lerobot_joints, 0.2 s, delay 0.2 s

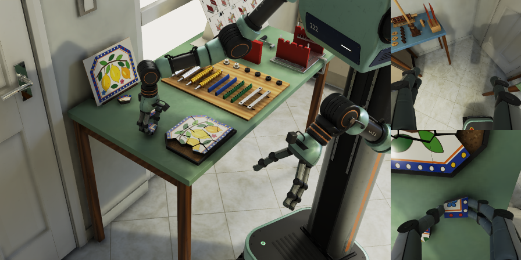R joints 24 20 55 18 -80 -43, 519 -414 26, 0 0 -100, 85 52 0, 40, tips 0 -28 145, 12 29 146, -12 28 147. L joints -11 6 140 3 -83 89, 471 249 298, 71 1 -70, -6 -100 -8, 126, tips 0 75 145, 12 -74 147, -12 -74 147. Torso joints 859. Base. Camera 1039 883 1130, -37 -68 -63, -88 47 2
{"right_j1.pos": 23.5, "right_j2.pos": 19.5, "right_j3.pos": 55.0, "right_j4.pos": 18.0, "right_j5.pos": -80.2, "right_j6.pos": -42.5, "right_grip.pos": 32, "right_thumb_x.pos": 0.0, "right_thumb_y.pos": -28.5, "right_thumb_z.pos": 145.4, "right_index_x.pos": 11.5, "right_index_y.pos": 28.5, "right_index_z.pos": 146.4, "right_middle_x.pos": -11.5, "right_middle_y.pos": 28.5, "right_middle_z.pos": 146.6, "left_j1.pos": -11.3, "left_j2.pos": 6.0, "left_j3.pos": 140.2, "left_j4.pos": 2.9, "left_j5.pos": -83.2, "left_j6.pos": 89.1, "left_grip.pos": 100, "left_thumb_x.pos": 0.0, "left_thumb_y.pos": 75.1, "left_thumb_z.pos": 145.4, "left_index_x.pos": 11.5, "left_index_y.pos": -74.1, "left_index_z.pos": 146.5, "left_middle_x.pos": -11.5, "left_middle_y.pos": -74.1, "left_middle_z.pos": 146.5, "t1.pos": 859.2, "forward.pos": 0.0, "left.pos": 0.0, "turn_left.pos": 0.0}

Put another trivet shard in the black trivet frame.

{"right_j1.pos": 16.0, "right_j2.pos": 16.9, "right_j3.pos": 73.9, "right_j4.pos": 16.5, "right_j5.pos": -90.1, "right_j6.pos": -52.6, "right_grip.pos": 20, "right_thumb_x.pos": 0.0, "right_thumb_y.pos": -16.7, "right_thumb_z.pos": 142.4, "right_index_x.pos": 11.5, "right_index_y.pos": 20.2, "right_index_z.pos": 144.8, "right_middle_x.pos": -11.5, "right_middle_y.pos": 20.1, "right_middle_z.pos": 144.9, "left_j1.pos": -11.3, "left_j2.pos": 6.2, "left_j3.pos": 140.1, "left_j4.pos": 3.0, "left_j5.pos": -83.2, "left_j6.pos": 89.2, "left_grip.pos": 100, "left_thumb_x.pos": 0.0, "left_thumb_y.pos": 75.2, "left_thumb_z.pos": 145.4, "left_index_x.pos": 11.5, "left_index_y.pos": -74.1, "left_index_z.pos": 146.5, "left_middle_x.pos": -11.5, "left_middle_y.pos": -74.1, "left_middle_z.pos": 146.5, "t1.pos": 859.2, "forward.pos": 0.0, "left.pos": -0.1, "turn_left.pos": 0.0}
